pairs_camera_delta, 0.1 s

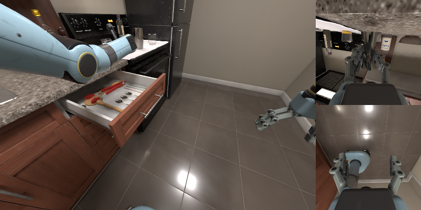R 409 94 351, 0 77 64, 90 28 -34, 104. L -309 -335 651, -74 -19 65, -64 53 -57, 28. Camera 384, 0 -77 -64

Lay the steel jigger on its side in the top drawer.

R: position x=+0 y=+0 z=+0 | L: position x=-3 y=+6 z=-15 rotation rx=+3.5 ry=+2.1 rz=-8.7 grip=-28
